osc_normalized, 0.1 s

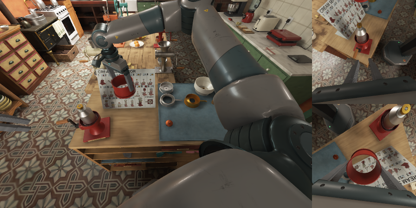R 647 -149 1159, 4 -10 -99, 92 39 0, 115. L 649 316 1131, 4 -50 -87, -100 -8 0, 36. Base. Head -32 50. Camera 123 -39 1600, 54 -34 -77, -53 -85 0

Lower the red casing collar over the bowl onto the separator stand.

[0.015, 0.145, 0.018, 0.008, -0.004, -0.009, -0.64, 0.000, 0.000, 0.000, 0.000, 0.000, 0.000, 0.44, 0.000, 0.000, 0.000, 0.000, 0.000]
